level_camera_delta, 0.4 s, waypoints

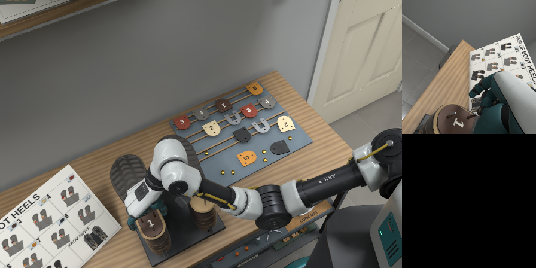R -208 905 387, 1 100 -3, -88 -1 -47, 49, tips 15 3 125, 15 90 126, 6 43 74, -10 40 66, -21 39 59. Base. Camera 1956, -6 81 59, 100 7 0

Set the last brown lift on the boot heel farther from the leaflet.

R510470582498550499491t500506491i500493490m500500499r500500500l500500500 B500500500
